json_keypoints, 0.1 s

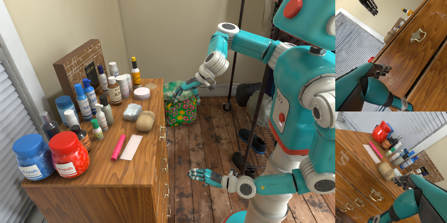R 374 -63 285, 10 8 -99, 99 -5 10, 63, tips 10 -11 79, 14 71 81, 2 73 81, -8 73 79, -18 69 67. L 339 82 56, 70 -23 -67, -64 21 -74, 63, tips 10 8 81, 14 -69 82, 3 -70 83, -8 -70 80, -19 -69 67. Camera 400 563 699, 5 -81 -58, -100 -3 -5
{"right": {"points": [361.5, -72.2, 403.8, 332.3, -60.4, 280.8, 415.2, -64.9, 288.9], "thumb": [10.4, -11.0, 79.2], "index": [13.6, 71.1, 81.4], "middle": [2.4, 73.0, 81.3], "ring": [-8.1, 73.5, 78.5], "little": [-17.6, 68.9, 67.4]}, "left": {"points": [254.4, 109.9, 136.8, 312.4, 90.5, 25.5, 365.5, 73.2, 87.4], "thumb": [10.0, 7.7, 81.3], "index": [13.9, -69.5, 82.1], "middle": [2.7, -69.9, 82.7], "ring": [-8.2, -70.3, 80.2], "little": [-19.0, -69.0, 67.4]}}

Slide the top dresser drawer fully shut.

{"done": true}
